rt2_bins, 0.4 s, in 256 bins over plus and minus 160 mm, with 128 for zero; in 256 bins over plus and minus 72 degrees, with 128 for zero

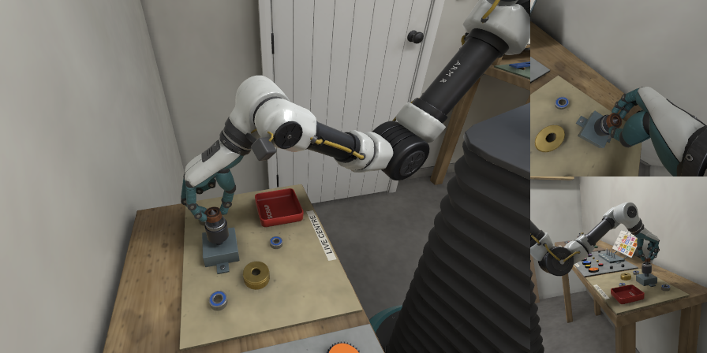R 567 -307 116, 3 -1 -100, 96 -27 3, 23, tips 15 28 124, 25 66 125, 6 65 124, -10 43 57, -22 41 51. Base. Camera 659 123 492, -35 -73 -58, -88 47 -5

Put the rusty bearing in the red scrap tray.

0 128 128 131 128 128 128 234 128 128 128 128 128 128 128 128 128 128 128 128 128 128 128 128 128 128
